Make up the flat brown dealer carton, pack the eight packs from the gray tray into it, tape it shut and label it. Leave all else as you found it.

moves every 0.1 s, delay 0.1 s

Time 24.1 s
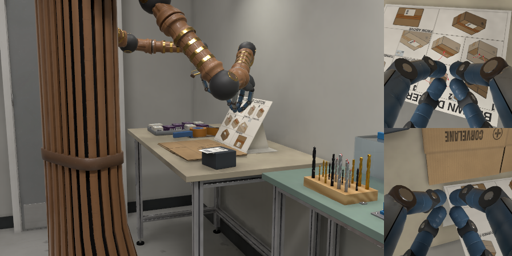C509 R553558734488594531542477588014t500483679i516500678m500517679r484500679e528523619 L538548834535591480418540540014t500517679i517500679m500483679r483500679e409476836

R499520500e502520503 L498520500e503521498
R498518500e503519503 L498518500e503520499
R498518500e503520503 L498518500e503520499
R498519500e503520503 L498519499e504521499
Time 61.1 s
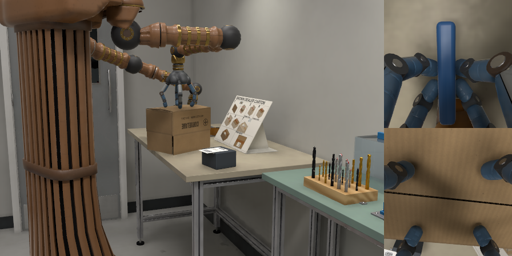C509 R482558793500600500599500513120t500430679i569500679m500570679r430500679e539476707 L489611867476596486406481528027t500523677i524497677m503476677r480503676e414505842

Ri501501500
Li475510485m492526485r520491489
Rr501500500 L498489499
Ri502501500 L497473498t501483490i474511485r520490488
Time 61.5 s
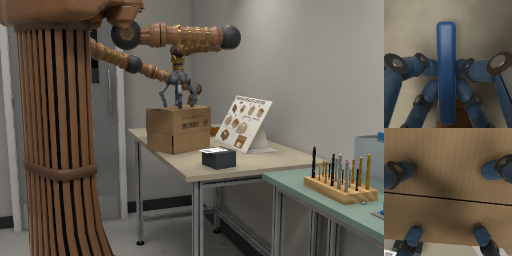C509 R482558793500600501599499513120t500430678i569500679m500570679r430500679e539476707 L489611867476596486406481528027t500523677i524497677m503476677r479503676e414505842

Rt500500501 L492463496
L485462492t501484490i475513485m492526484r522489486e480476522
L477466487499500499500e471477525
Ri500499500 L469472483498500497500e460483528
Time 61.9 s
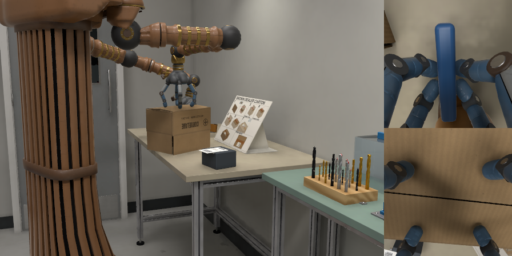C509 R482558793500600500599500513120t500430679i570501679m500570679r430500679e539476707 L484596864476596486406480528026t500522677i523496677m503477678r479503677e406496850

L462479480496499495500t501484491i476515485m491526484r522488486e447488529
Rt500501500i499500500 L456483477493499492500e438495528
L453487475490499489500e431497525
L453490474488498487500t501484492i476516486m490526484r522486486e427502519
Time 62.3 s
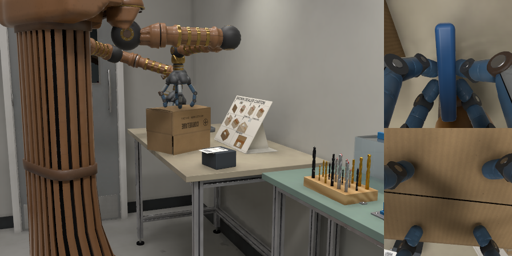C509 R482558793500600500599500513120t500430679i570500679m500570679r430500679e539476707 L467589855484596479405490528026t500522677i523496676m503477678r479503677e382490864

L454491474487498486500t501484492i476517486e425506513
L454493472486499484500t501484491r522485486e425499508
L454496470485498482500t501484490i476518485e423498502
L455497469485498482500t501484490r522484485e424502496
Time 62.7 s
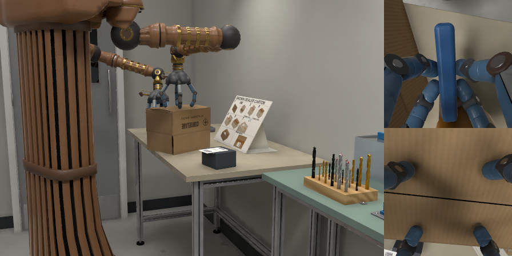C509 R482558794500600500599500513120t500430679i570500679m500570679r430500679e539476707 L448586843505592461405516525026t500522677i523496677m502477678r478503677e349488870

Rm501499500 L456499467486498482500t501484491m490526484e429505491
L459499466487498482500t501484491r523483485e428520483
L462499464487498482500t501484491e426538473
L465499459487497482500t501484491i477518486m490525484e429547464
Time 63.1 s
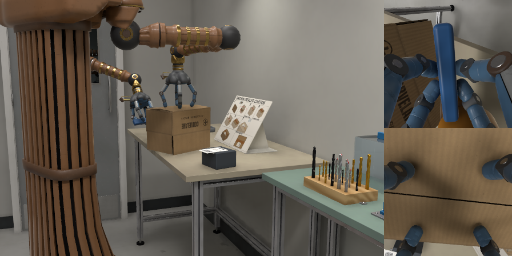C509 R482558794500600500599500513120t500431679i570500679m500570679r430500679e539476707 L430585828528578444412544516026t500523677i523496676m501477678r478504678e316491867

L467499456487497482500t501484491r523482484e435548457
Rt500499500 L471498453489498484500t501483491e444543455
Rm500498501 L474498451492498486500t501484491e453534456
L477497451494499489500t501483491r524481484e461524461
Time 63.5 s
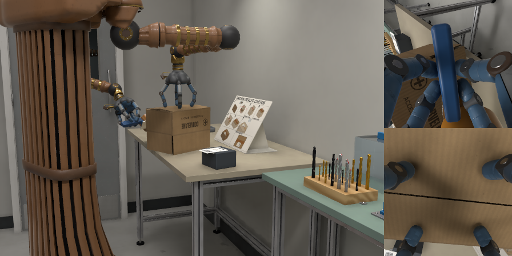C509 R482558794500600500599500513120t500431679i570500679m500570679r430500679e539476707 L416585808547557433424566502026t500522677i522495676m500477677r478505677e287510849

L478497453496499493500t501484491m492525484e469515467
L480497457498500496500t501483491e476505476
L482497464t501483491
L489498479t501483491
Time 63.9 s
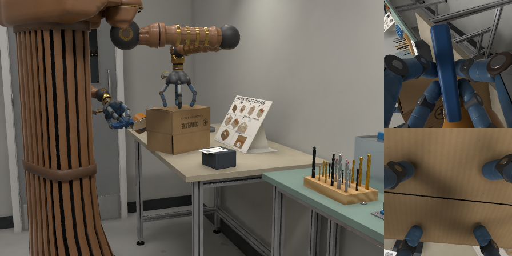C509 R482558794500600500599500513120t500430679i570500679m500570679r430500679e539476707 L407583789553548431431572497025t500522677i522495676m500478677r478505677e272516834

Lt501483490
L500499499t501483490
Rm500499500 Lt501483490
Rt500501500 L500499499502500499500t501483490r525481483
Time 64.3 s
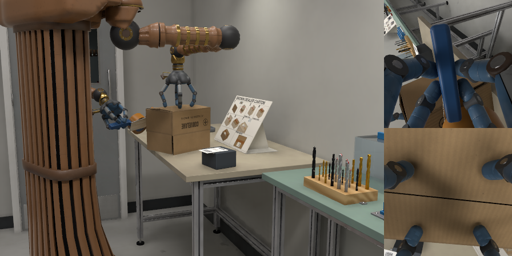C509 R482558794500600500599500513120t500430679i570500679m500569679r430500679e539476707 L405583785553548430430572497025t500522677i522495676m500478677r478505677e269515832

Lt501483490
R500502498 Lt501484490
R501502499 Lt501483490 B499500500
R503502500i500499500 Lt501484490m493525484 B497500500
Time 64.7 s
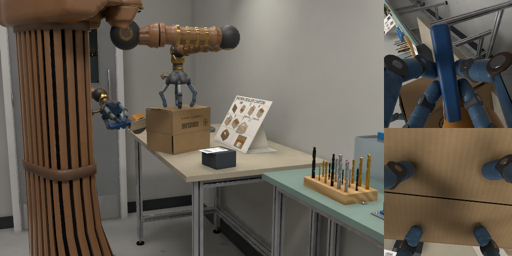C509 R482558794500600500599500513120t500430679i570500679m500570679r430500679e539476707 L405583786553549431430572497025t500522677i522495676m500478677r478505677e269515832

R504502501 Lt501484491 B495501500
R504502502500500500500 L500498498502500498500t501484491 B494501500
R505502503 Lt501483491 B493501500
R506502504 B492501500
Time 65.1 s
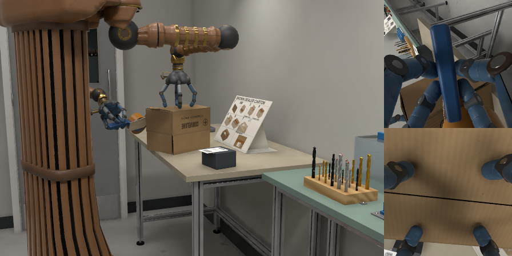C509 R482558794500600500599499513120t500430679i569500679m500570679r430500679e538476707 L404583784553549431431572498025t500522677i522495676m500478677r478505677e268515831

R507502505m501499500 L500499499 B491501500
R508502506i500501500 B489500500
R509502506 B488501500
R510502506m501500500e499501503 B487501499
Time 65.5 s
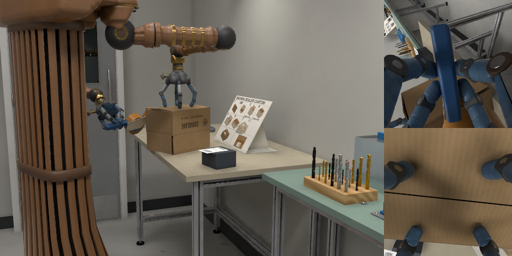C509 R482558794500600500599500513120t500430679i569499679m500570679r430500679e535476705 L400584781553549431431572498025t500522677i522495676m500478677r478505677e265515828

R510502507e499498504 B487501499
R511502508 B486501500
R512502508 B485502500
R512502509 B484502500
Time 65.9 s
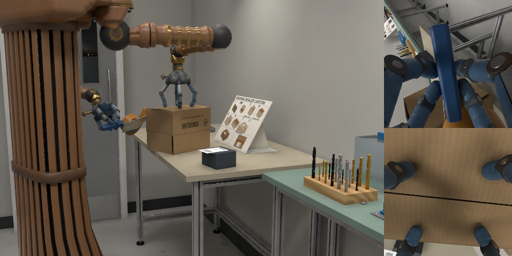C509 R482558794500600500599500513120t500430679i569500679m500570678r430500679e530476702 L396584777553549431431572498025t500522677i522495676m500478677r478505677e260516824

R512502509 B484502500
R512502509 B484501500
R512503509i501499501m501499501 B484501500
R513503509i501499500 B484501500
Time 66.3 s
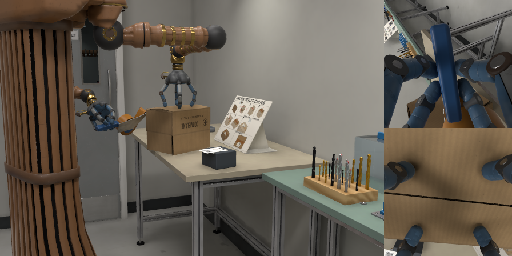C509 R482558794500600500599500513120t500431679i569501679m500570678r430500679e524476699 L390583773553549431431572498025t500522677i522495676m500478677r478505677e255516820

R512503509t500500501e498499506 B484502499
R512503509e497501508 B484502499
R512502509e497504508 B484502500
R511503508e498504505 B484501500
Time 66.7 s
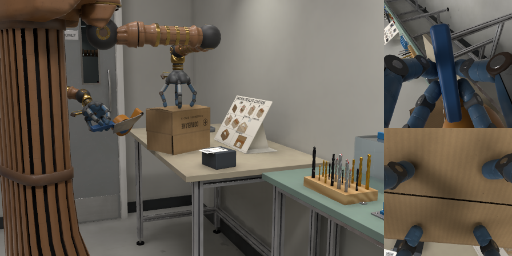C509 R482558794500600500599500513120t500431679i570500679m500570679r430500679e518476696 L385583768553549431431572498025t500522677i522495676m500478677r478505677e250515815

R511503507e498503505 B485501500
R511503507t500499500m500498500e498501505 B486501500
R510503507500499500500 B487501500
R509502506t500499499 B488501500
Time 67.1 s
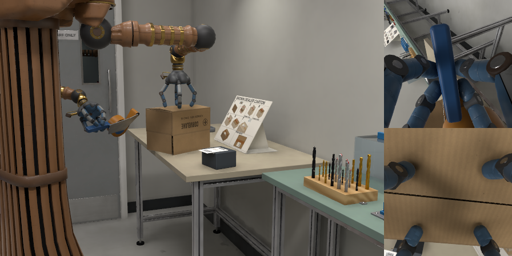C509 R482558794500600500599500513120t500431679i570500679m501570679r430500679e512476694 L380584763553549431431572498025t500522677i522495676m500478677r478505677e245515811

R508502505 L500498499 B489501500
R507503504 B490501499
R506503503 B491501499
R506503502i499500500 B492501500
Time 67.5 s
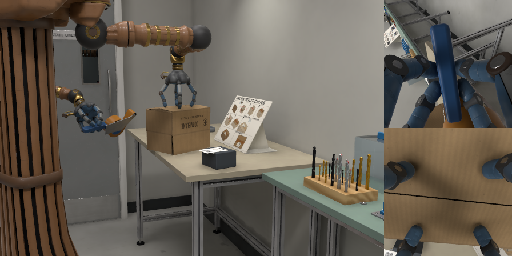C509 R482558794500600500599500513120t500431678i570500679m500570679r430500679e507477693 L377583760553549431431572498025t500522677i522495676m500478677r478505677e241515807

R505503502 B494501500
R503502501t500499501 B495501500
R502503500m499497500
B498500500
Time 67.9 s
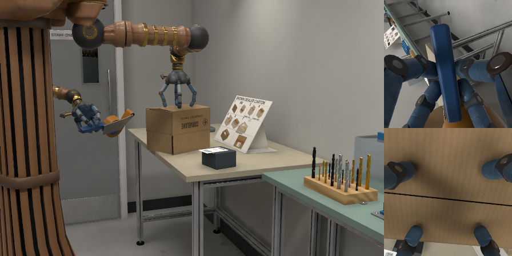C509 R481558794500600500599500513120t500431679i570500679m500571679r430500679e504477692 L375583759553549431431572498025t500522677i522495676m500478677r478505677e239515806

Lt501483490i478519487m494525484
R500502498t500498500
hold
Rm499497500
hold
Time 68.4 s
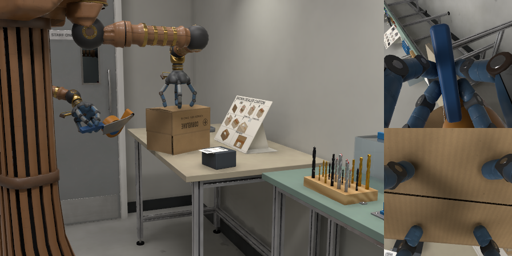C509 R482558794500600500599500513120t500430679i570500679m500570679r430500679e504477692 L375583758553549431431572498025t500522677i522495676m500478677r478505677e239515805

hold
R500499498 L517507485498501493500
L534516472495502487500
Rm500497500 L541520466494503486500e531562484
L542519466495502486500e534557482
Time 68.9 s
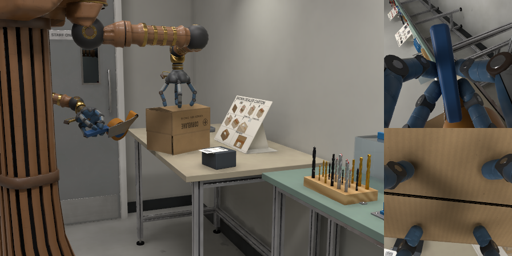C509 R482557794501600500599499513120t500430679i570500679m500570679r430500679e504477692 L384588751556538427440580495025t500522677i522495676m500478677r478505677e243527802

Rt500499501 L542516466495501486500e534555476
Rm500497501 L541514467495501486500e535552472
L539511468496501487500e536546473
L538509470497500489500e535538475
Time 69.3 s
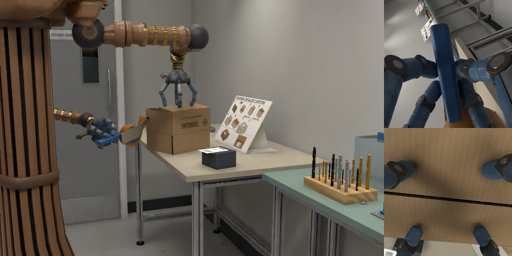C509 R482557794500600500599500513120t500430679i570500679m500569679r430500679e504477692 L403595736560518422456589487025t500522677i522495676m499478677r478505677e258552792

L533506475498500492500m495524485
L525504480499500494500
Rm500498500 L513501489
Rt500500499 L504499496
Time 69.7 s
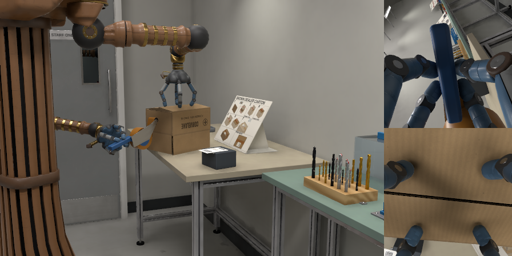C509 R482557794500600500599500513120t500429679i570500679m500569679r430500679e504476692 L416597726561508421466592483025t500523677i522495676m500478677r478505677e271565782

hold
Rt500501499
Rt500501500
hold
L500500499
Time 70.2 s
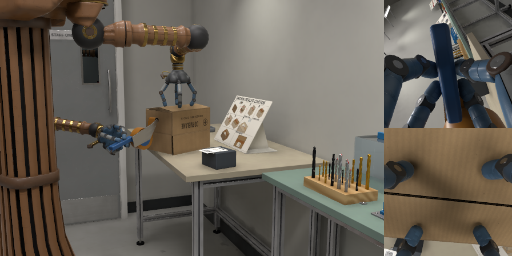C509 R482557794501600500599499513120t500430678i570500679m500570679r430500679e504476692 L416597726561508421466592483025t500523677i522495676m500478677r478506677e272566782

hold
L500500500
Rt500501501
L500499499
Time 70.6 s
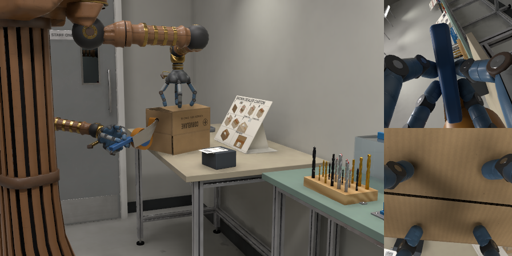C509 R482557794500600500599500513120t500430678i570500679m500570679r430500679e504476692 L416598726561508421466592483025t500523677i522495676m500478677r478506677e272566782

hold
R499505499500502500500m501498499 L502499501
R498509500500506500500t500501500 L507501507501501500500
R498511500500508500500 L509502509500502502500
R498510500500507500500m499499500 L508503507498502504500
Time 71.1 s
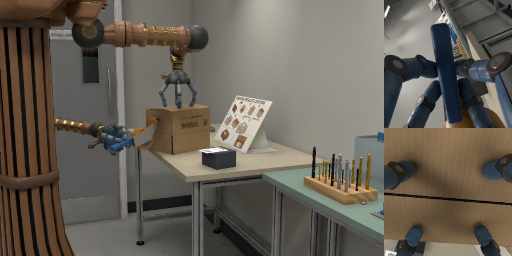C509 R481558794500600500600500509119t500430679i570500679m501569678r431501679e504477692 L418598728560509421465592483025t500523677i522495676m500478677r478505677e274567783

R498508499500505500500m499501501r499497501 L506503505496500506500t500482489i478519486m496524485r525480484
R499507499i501503501r500495501 L504503505495499507500
Rr499494501 L502502504496499505500m492524485r523481485
Ri501504501m499502501r499494501
